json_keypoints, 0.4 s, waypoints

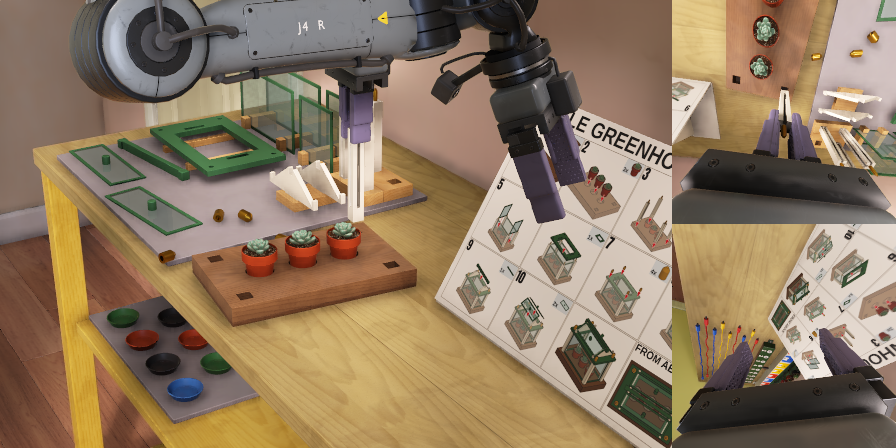R 405 -304 261, 32 -22 -92, 56 83 0, 94. L 288 129 181, 0 0 -100, -27 96 -1, 17. Base. Camera -17 -1251 688, 18 89 -42, 98 -20 0
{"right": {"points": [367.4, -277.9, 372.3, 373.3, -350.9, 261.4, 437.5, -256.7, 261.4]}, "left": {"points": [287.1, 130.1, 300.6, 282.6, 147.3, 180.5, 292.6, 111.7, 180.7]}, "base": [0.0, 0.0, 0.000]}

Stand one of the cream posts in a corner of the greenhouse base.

{"right": {"points": [367.5, -277.9, 372.3, 373.4, -350.9, 261.4, 437.6, -256.7, 261.5]}, "left": {"points": [284.9, 127.6, 289.1, 282.9, 136.7, 169.1, 287.6, 117.3, 169.2]}}
